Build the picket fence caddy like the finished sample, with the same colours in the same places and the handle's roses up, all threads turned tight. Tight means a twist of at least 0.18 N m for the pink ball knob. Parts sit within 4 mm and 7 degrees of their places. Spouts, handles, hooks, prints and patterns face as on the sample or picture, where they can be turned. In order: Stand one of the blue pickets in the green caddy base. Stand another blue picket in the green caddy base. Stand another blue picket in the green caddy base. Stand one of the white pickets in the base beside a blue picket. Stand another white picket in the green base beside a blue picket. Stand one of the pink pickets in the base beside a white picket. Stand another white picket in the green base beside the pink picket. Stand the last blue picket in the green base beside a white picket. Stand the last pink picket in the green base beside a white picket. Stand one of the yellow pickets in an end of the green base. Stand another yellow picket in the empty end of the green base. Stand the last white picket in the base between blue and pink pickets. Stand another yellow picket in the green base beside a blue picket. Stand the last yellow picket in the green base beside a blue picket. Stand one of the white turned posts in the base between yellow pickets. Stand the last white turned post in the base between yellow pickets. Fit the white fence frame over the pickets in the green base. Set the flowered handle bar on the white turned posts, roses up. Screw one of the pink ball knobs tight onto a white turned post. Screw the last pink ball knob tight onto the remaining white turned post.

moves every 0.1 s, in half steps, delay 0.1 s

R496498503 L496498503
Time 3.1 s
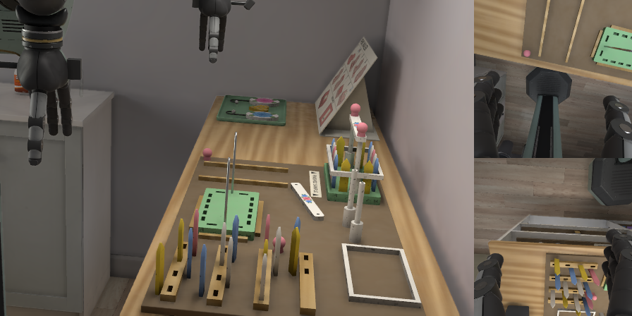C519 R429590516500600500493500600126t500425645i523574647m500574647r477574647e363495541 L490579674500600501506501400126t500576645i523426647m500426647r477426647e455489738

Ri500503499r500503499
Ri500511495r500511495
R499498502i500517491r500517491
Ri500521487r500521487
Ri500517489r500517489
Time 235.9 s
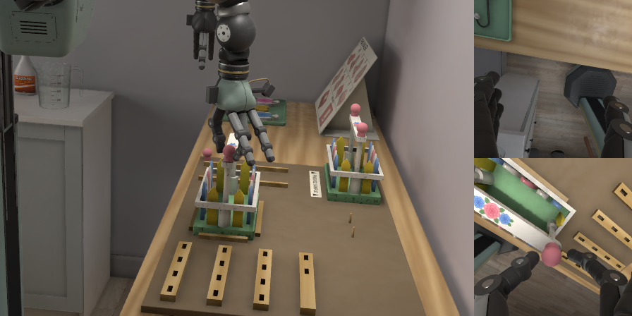C519 R502611582500600501559501419035t500473645i523603629m500526646r477602629e447510541 L481604775500600501501501400126t500576645i523426647m500426647r477426647e419518809

R499498502501504498500
R497498501500506500500t500504500m500496500
R497498501500506500500t500504500m500496500
R497498501500506500500t500504500m500496500
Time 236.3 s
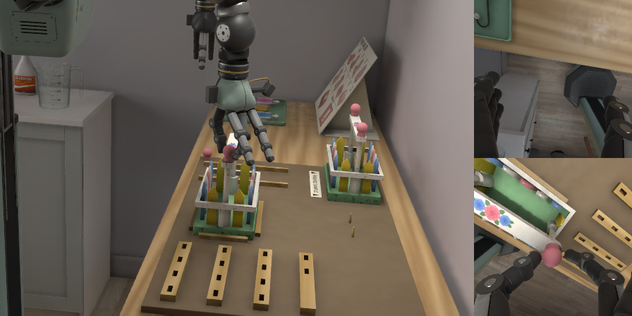C519 R502611582500600501557501418028t500476644i523603629m500522646r477602629e447510541 L481604775500600501501501400126t500576645i523426647m500426647r477426647e419518809

R498498499500506500500t500504500m500496500
R498498499500506500500t500499500m500496500
R500500500500510500500m500496500
R498500499500524500500t500508498i500498502m500488496r500498502
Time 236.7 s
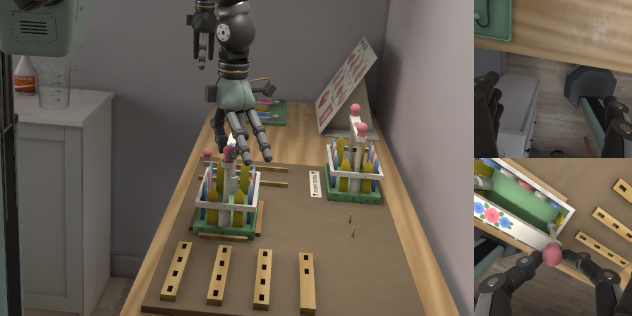C519 R502611582500600501553501415023t500478645i523603629m500519647r477602629e447511541 L481604775500600501501501400126t500576645i523426647m500426647r477426647e419518809

R497498501500542500500t500518493i500496504m500476489r500494505
R497498501500572500500t500525489i500494505m500467481
R496498500500596500500i500494505r500494505e503506499
R496496498501606498500t500523490i500494505m500467482r500494505
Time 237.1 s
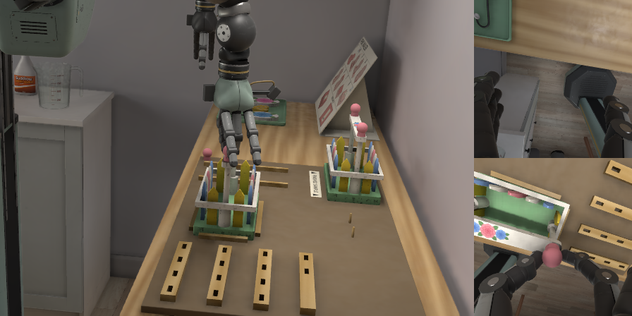C519 R502611582500600501523501403018t500480644i523600632m500516646r477598633e447512541 L481604775500600501501501400126t500576645i523426647m500426647r477426647e419518809

R497496501501608498500i500494505r500493505
R496498500502608501500i500493505r500493505e504508500
R497496501502608501500i500493505r500494504
R497496501502608501500r500494504
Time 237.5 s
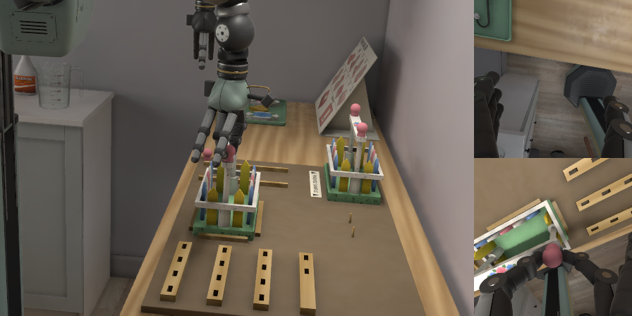C519 R502612582501600501446501416018t500481644i523593637m500516646r477591639e447514540 L481604775500600501501501400126t500576645i523426647m500426647r477426647e419517809

R497496501500608500500i500495503
R497498501500610500500i500497501e501506498
R496498500500608500500
R496496500500608500500i500497501
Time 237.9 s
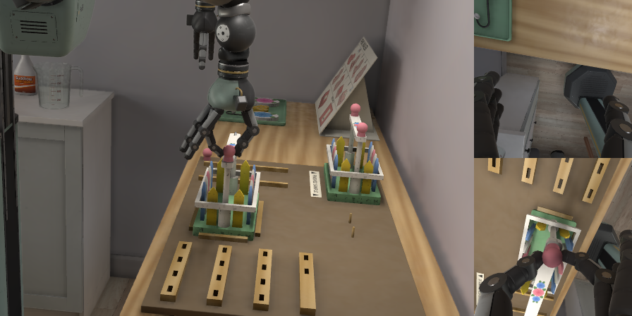C519 R502612582500600501402500481018t500481644i523586642m500516646r477585642e447516539 L481604775500600501501501400126t500576645i523426647m500426647r477426647e419518809

R497498501501608498500i500494503e501508498
R498498499503608499500
R497498501502610501500i500494503
R497498501502608501500e505504503
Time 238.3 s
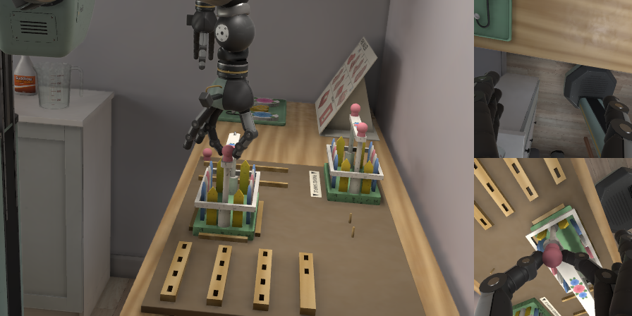C519 R502611582501600501419500558018t500481644i523581644m500516646r477585642e446518538 L481604775500600501501501400126t500576645i523426647m500426647r477426647e419518809

R497498501500608500500
R497498501500608500500
R497498501502608501500e504492505
R497498501502610501500
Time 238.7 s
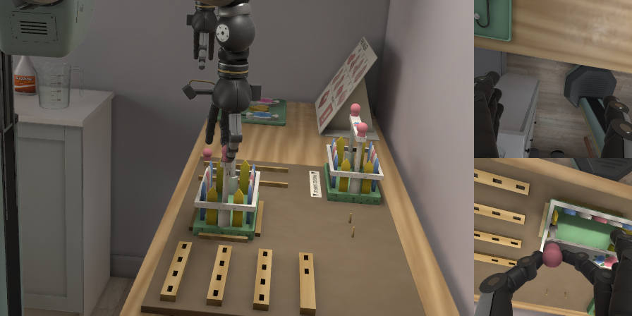C519 R502611582501600500485500599018t500481644i523578645m500516646r477585642e447520538 L481604775500600501501501400126t500576645i523426647m500426647r477426647e419518809

R497498501500608500500e502496501
R497498501500606500500
R497498501500608500500
R497498501500608500500e502496501
